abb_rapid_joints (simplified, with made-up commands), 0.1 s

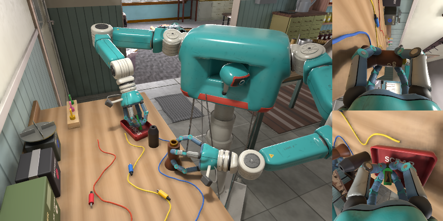R joints 65 84 -68 126 92 -51 -141, 415 -252 36, 24 41 -88, -92 -21 -34, 14, tips 0 -13 122, 13 0 122, 0 14 122, -14 0 122. L joints 68 35 -79 79 8 27 -71, 521 -55 54, 11 -99 -7, 72 3 70, 44, tips 0 29 122, 28 0 123, 0 -28 123, -32 0 122. Torso joints 421. Base. Camera 991 122 521, -77 -35 -53, -42 91 1
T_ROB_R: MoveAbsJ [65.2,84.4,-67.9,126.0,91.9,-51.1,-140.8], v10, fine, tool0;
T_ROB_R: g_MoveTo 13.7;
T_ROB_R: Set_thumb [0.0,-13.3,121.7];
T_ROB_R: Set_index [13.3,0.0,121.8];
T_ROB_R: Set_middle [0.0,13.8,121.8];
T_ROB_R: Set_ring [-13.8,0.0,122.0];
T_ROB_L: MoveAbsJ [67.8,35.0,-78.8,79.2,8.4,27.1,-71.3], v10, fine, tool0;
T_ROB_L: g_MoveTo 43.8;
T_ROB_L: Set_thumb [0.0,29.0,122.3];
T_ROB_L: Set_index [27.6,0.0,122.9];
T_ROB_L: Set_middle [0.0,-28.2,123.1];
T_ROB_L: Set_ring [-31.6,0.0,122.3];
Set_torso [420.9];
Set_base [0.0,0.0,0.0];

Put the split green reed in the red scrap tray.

T_ROB_R: MoveAbsJ [64.6,84.1,-68.1,125.9,91.0,-50.8,-140.5], v50, fine, tool0;
T_ROB_R: g_MoveTo 0.0;
T_ROB_R: Set_thumb [0.0,8.7,106.7];
T_ROB_R: Set_index [-16.7,-1.0,99.8];
T_ROB_R: Set_middle [-2.0,-17.2,97.8];
T_ROB_R: Set_ring [19.2,-1.0,96.0];
T_ROB_L: g_MoveTo 28.7;
T_ROB_L: Set_thumb [1.0,-1.0,106.3];
T_ROB_L: Set_index [-16.4,-8.0,90.9];
T_ROB_L: Set_middle [8.0,17.8,85.1];
T_ROB_L: Set_ring [9.4,-10.0,97.3];
